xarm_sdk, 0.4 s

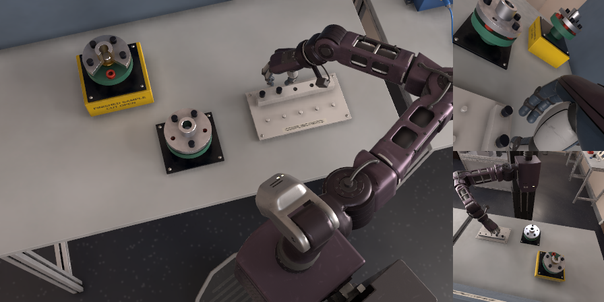R 419 -319 954, 0 1 -100, 72 69 1, 25, tips 13 21 105, 20 58 105, 6 58 105, -8 34 55, -18 33 50. Base. Camera -19 200 2195, 28 -23 -93, -62 -78 0
arm.set_servo_cartesian([419.3, -318.6, 954.1, 179.5, -0.3, 133.9])
arm.set_gripper_position(261)
arm.move_thumb(12.8, 20.6, 104.5)
arm.move_index(20.3, 57.8, 105.3)
arm.move_middle(5.6, 58.0, 105.1)
arm.move_ring(-8.1, 33.7, 55.1)
arm.move_little(-18.0, 32.8, 49.8)
base.move(0.0, 0.0, 0.0)

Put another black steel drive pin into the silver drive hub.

arm.set_servo_cartesian([417.6, -324.0, 928.7, 180.0, -0.3, 131.4])
arm.set_gripper_position(264)
arm.move_thumb(13.0, 20.2, 104.7)
arm.move_middle(5.4, 58.2, 105.2)
arm.move_ring(-8.1, 33.7, 55.3)
arm.move_little(-18.0, 33.2, 49.0)
base.move(0.0, 0.1, 0.0)
